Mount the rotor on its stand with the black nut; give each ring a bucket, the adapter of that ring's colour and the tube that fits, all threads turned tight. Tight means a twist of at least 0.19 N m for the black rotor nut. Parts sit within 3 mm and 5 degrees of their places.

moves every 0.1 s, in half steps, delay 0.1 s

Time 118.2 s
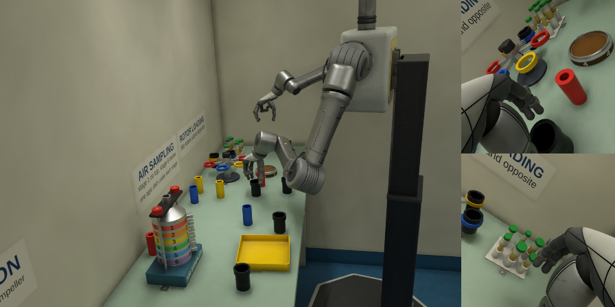C520 R538633758501600499405501530064t512511634i526591636m507591636r489543571e648567768 L515672647499600500553500415059t512487634i526413635m507412635r489457571e552626541

Lt501492500i500505500m500505500
Lt500502500i499500500m500501500
Lt500495499i499502500m500502499r500500499
Lt501488498i499506499m500507498r500500497
L503496496t501481496i499509498m500509497
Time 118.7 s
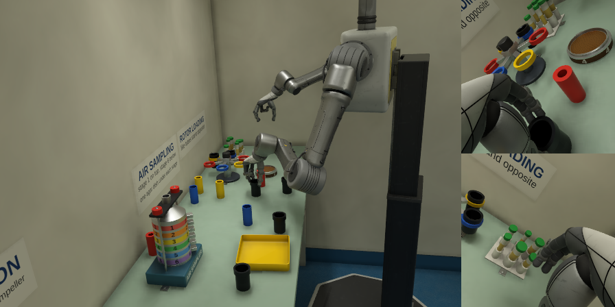C520 R538633758501600499405501530064t512511634i526591636m507591636r489543571e648567768 L515673647499600500553500415046t513481634i525420635m507419635r489457571e552626541

L501482497t501483497r500500497e487492498
L499464498500502500500t501481497i499510499m500510498r500500497
L497442504500512500500t501482497r500500497
L496426514500522500500t501482497r500500497
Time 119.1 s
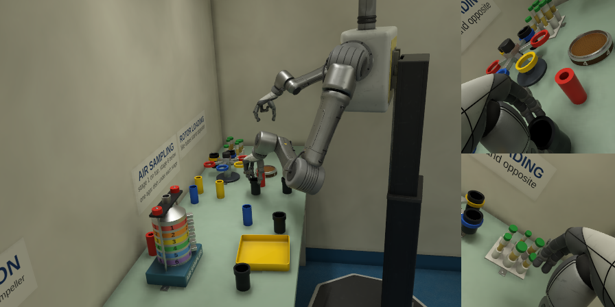C520 R538633758501600499405501530064t512511634i526591636m507591636r489543571e648567768 L515670647499600500553500415043t514480634i525421635m507420635r489457567e550625540

L489420529500530500500t501481496i499510498r500499497
L482424542500534500500t501481496r500499497
L478434554502538499500t501481496r500499497
L475442565502538499500t501481496i499509498r500499498
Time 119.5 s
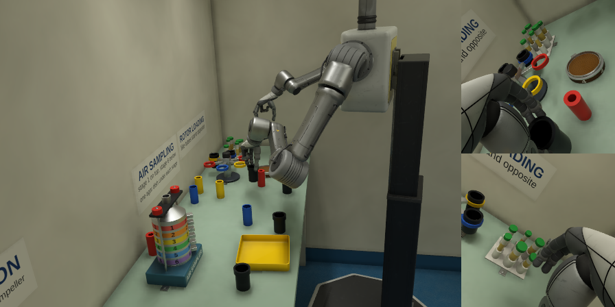C520 R538633758501600499405501530064t512511634i526591636m507591636r489543571e648567768 L513655652499600500536500407043t514480634i526422636m507421636r489456563e536618543

L472454573502536499500t501481496r500499498
L470462577500536500500t501481496r500498499
L469470579500538500500t501481496
L469476579502536499500t501481496
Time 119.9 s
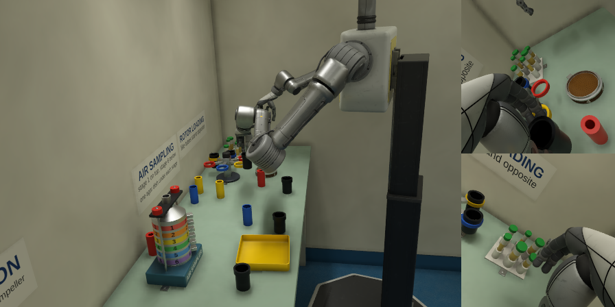C520 R538633758501600499405501530064t512511634i526591636m507591636r489543571e648567768 L507646667499600500510500400042t514480634i526421636m507421636r489454561e520607556

L470490574502534499500t501481496
L475502565502528499500t501481496
L485514543502518499500t501481496
L493520520t501481496
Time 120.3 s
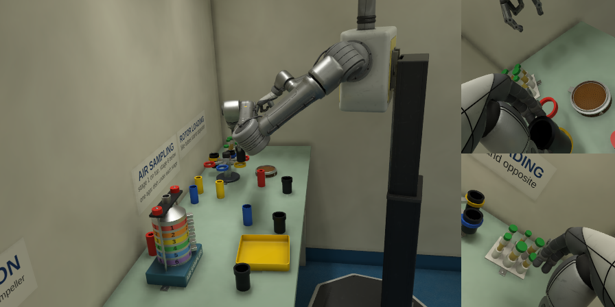C520 R538633758501600499405501530064t512511634i526591636m507591636r489543571e649567768 L501644683500600500485500401042t514480634i526421636m507421636r489453560e511597572

R502496495 L497514504t501481496
L500504496501500502500t501481496
Lt501481496
Lt501481496
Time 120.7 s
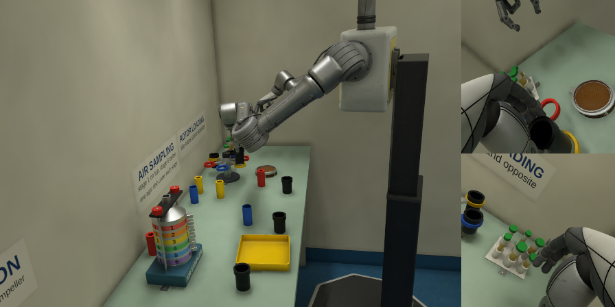C520 R538633758501600499405501530064t512511634i526591636m507591636r489543571e649567768 L500647686500600500482500402042t514480634i526421636m507421636r489453560e511597575

Lt501481496
L502502499t501481496
L501504497t501481496
L501508497t501481496
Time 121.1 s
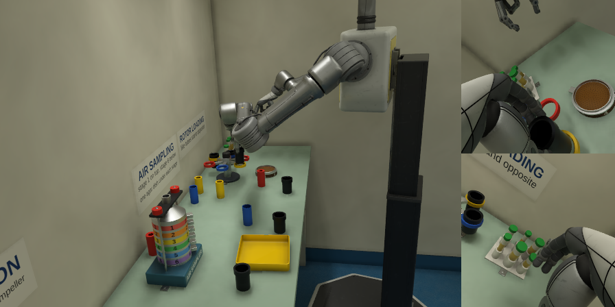C520 R538633758501600499405501530064t512511634i526591636m507591636r489543571e649567768 L500648686499600500482500402042t514480634i526421636m507421636r489453560e511597576

L501514497t501481496
L501524497t501481496
L501534497t501481496
L501542497t501481496
